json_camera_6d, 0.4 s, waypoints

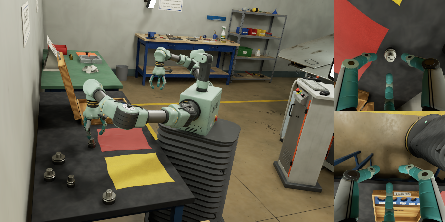R -65 -174 2117, -10 93 36, -12 35 -93, 50, tips 0 -33 147, 28 16 146, -29 17 147. L -375 111 1496, -10 93 36, -16 34 -92, 62, tips 0 39 147, 34 -20 147, -34 -20 147. Base. Camera 761, 10 -93 -36
{"right": {"position": [-0.065, -0.174, 2.117], "rotation": [0.988, 0.136, -0.074, -0.117, 0.348, -0.930], "gripper": 0.050, "thumb": [0.000, -0.033, 0.147], "index": [0.028, 0.016, 0.146], "middle": [-0.029, 0.017, 0.147]}, "left": {"position": [-0.375, 0.111, 1.496], "rotation": [0.981, 0.156, -0.115, -0.163, 0.345, -0.924], "gripper": 0.062, "thumb": [0.000, 0.039, 0.147], "index": [0.034, -0.020, 0.147], "middle": [-0.034, -0.020, 0.147]}, "base": [0.000, 0.000, 0.000]}

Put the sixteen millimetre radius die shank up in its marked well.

{"right": {"position": [-0.064, -0.175, 2.117], "rotation": [0.988, 0.136, -0.074, -0.118, 0.348, -0.930], "gripper": 0.050, "thumb": [0.000, -0.033, 0.147], "index": [0.029, 0.017, 0.147], "middle": [-0.029, 0.017, 0.147]}, "left": {"position": [-0.376, 0.115, 1.497], "rotation": [0.981, 0.155, -0.115, -0.163, 0.345, -0.924], "gripper": 0.045, "thumb": [0.000, 0.027, 0.147], "index": [0.024, -0.014, 0.147], "middle": [-0.023, -0.014, 0.147]}, "base": [0.000, 0.000, 0.000]}
